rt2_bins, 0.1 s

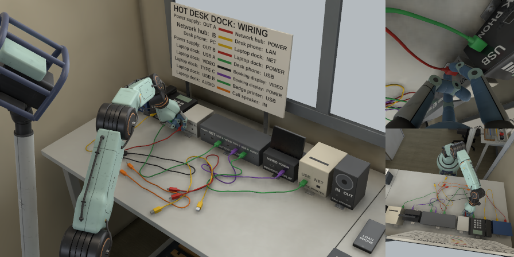R 638 237 43, 39 -14 -91, 92 2 39, 19, tips 0 29 102, 12 0 147, -11 1 146. Base. Camera -495 -911 1179, 59 56 -58, 65 -75 -7

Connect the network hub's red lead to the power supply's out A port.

0 128 128 128 139 128 128 227 128 128 128 128 128 128 128 128 128 128 128 128
